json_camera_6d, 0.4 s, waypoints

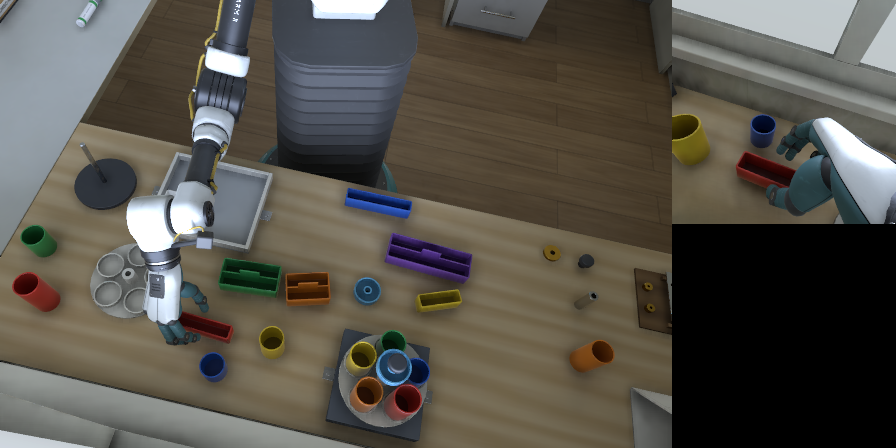R -260 182 927, 31 54 78, -27 84 -47, 40, tips 15 19 124, 24 74 125, 6 75 125, -10 40 66, -22 39 60. Base. Camera 1737, 8 -46 -88
{"arm": {"position": [-0.260, 0.182, 0.927], "rotation": [0.911, 0.065, -0.408, -0.270, 0.841, -0.468], "gripper": 0.040, "thumb": [0.015, 0.019, 0.124], "index": [0.024, 0.074, 0.125], "middle": [0.006, 0.075, 0.125], "ring": [-0.010, 0.040, 0.066], "little": [-0.022, 0.039, 0.060]}, "base": [0.000, 0.000, 0.000]}

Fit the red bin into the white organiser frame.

{"arm": {"position": [-0.261, 0.190, 0.942], "rotation": [0.910, 0.065, -0.409, -0.271, 0.841, -0.469], "gripper": 0.030, "thumb": [0.015, 0.024, 0.124], "index": [0.024, 0.069, 0.125], "middle": [0.006, 0.070, 0.125], "ring": [-0.010, 0.041, 0.066], "little": [-0.021, 0.039, 0.059]}, "base": [0.000, 0.000, 0.000]}
